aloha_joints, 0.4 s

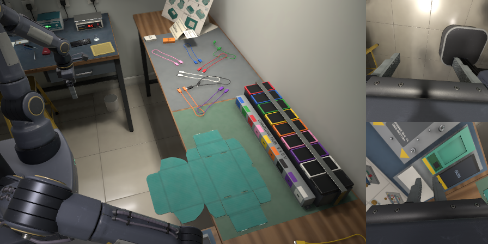R joints 35 33 5 81 -24 58 -169, 459 -485 137, -1 1 -100, 51 86 0, 22. L joints 57 -2 5 126 -19 41 -39, 214 438 163, 0 0 -100, 0 -100 0, 110. Torso joints 550. Base. Camera 384 -726 998, 21 67 -71, 95 -31 -2
[0.988, -0.033, 0.085, 2.203, -0.323, 0.720, -0.685, 1.00, 0.614, 0.580, 0.091, 1.418, -0.413, 1.006, -2.951, 0.20, 0.550, 0.000, 0.000, 0.000]

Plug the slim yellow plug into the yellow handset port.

[0.989, -0.028, 0.084, 2.206, -0.327, 0.712, -0.682, 1.00, 0.732, 0.632, 0.213, 1.368, -0.500, 1.014, -3.007, 0.20, 0.552, 0.000, 0.000, 0.000]
